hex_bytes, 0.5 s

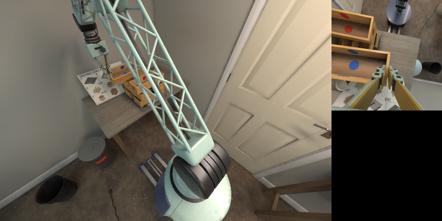R -453 492 787, 4 100 -5, -68 0 -73, 8. Base. Camera 811, 0 76 65, 100 0 0

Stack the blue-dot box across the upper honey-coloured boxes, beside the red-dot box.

79A3DC99E7DBB868A2FFB800800800
